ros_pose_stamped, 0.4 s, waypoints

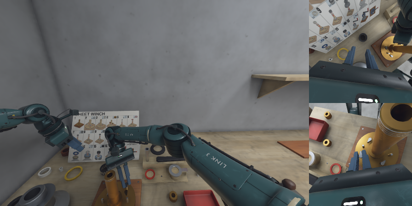R 430 -4 93, -62 -17 -77, -26 96 0, 11. L 574 183 205, 18 -38 -91, -89 -45 1, 31. Base. Head -18 19. Camera 118 -28 542, 90 -28 -33, -30 -95 0
right_pose: {position: {x: 0.4298, y: -0.0041, z: 0.0932}, orientation: {x: 0.126, y: -0.932, z: 0.044, w: 0.336}}
right_gripper: {position: 0.0110}
left_pose: {position: {x: 0.5742, y: 0.1833, z: 0.2051}, orientation: {x: 0.831, y: -0.513, z: 0.182, w: 0.118}}
left_gripper: {position: 0.0308}
base: {forward: 0.0000, left: 0.0000, turn_left: 0.000}
head: {pan: -0.306, tilt: 0.340}

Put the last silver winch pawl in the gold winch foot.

right_pose: {position: {x: 0.4309, y: 0.0033, z: 0.0811}, orientation: {x: 0.134, y: -0.931, z: 0.046, w: 0.336}}
right_gripper: {position: 0.0000}
left_pose: {position: {x: 0.5745, y: 0.1828, z: 0.2049}, orientation: {x: 0.831, y: -0.513, z: 0.182, w: 0.119}}
base: {forward: 0.0002, left: 0.0002, turn_left: 0.000}
